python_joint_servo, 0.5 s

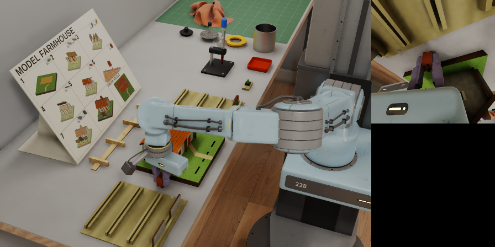R joints 4 66 -79 102 -84 -90 -63, 415 -380 22, 2 0 -100, -20 -98 0, 17. Torso joints 415. Base. Camera 1222 25 838, -75 -31 -58, -38 93 0
arm.servo_j([0.061, 1.160, -1.378, 1.777, -1.463, -1.568, -1.093])
arm.gripper.move(0.017)
torso.move(0.415)
base.move(0.000, 0.000, 0.000)

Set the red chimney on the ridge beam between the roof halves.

arm.servo_j([0.058, 1.047, -1.468, 1.727, -1.547, -1.689, -1.024])
arm.gripper.move(0.000)
torso.move(0.416)
